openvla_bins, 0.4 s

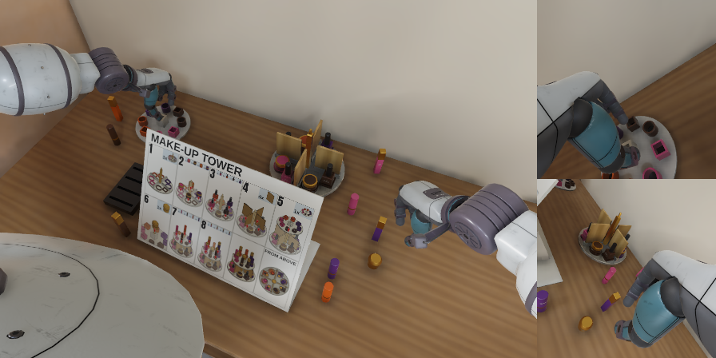R 288 104 856, 1 60 80, -19 -79 59, 14, tips 22 34 153, 23 82 155, 9 54 93. L -306 -209 1204, 4 57 82, -43 75 -50, 25, tips 21 -26 153, 22 -90 155, 8 -54 93. Base. Camera 923, -1 -60 -80

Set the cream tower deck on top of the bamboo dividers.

128 128 128 128 128 128 28 128 128 128 128 128 128 128 128 128 117 129 138 127 122 120 55 128 128 128 128 128 128 128 128 128 128 128 128
